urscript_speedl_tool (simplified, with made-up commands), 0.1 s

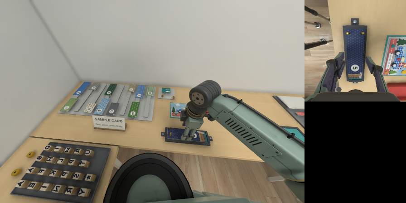R 163 462 231, 0 100 1, 11 -1 99, 60. Base. Head -4 48. Camera 1334, 0 74 67, 100 0 0

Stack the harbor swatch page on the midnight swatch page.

speedl(in_tool([-0.002, 0.000, -0.144, 0.00, 0.00, 0.00]), a=5)
rq_move(128)
set_base([0.000, 0.000, 0.00])
set_head([0.00, 0.00])
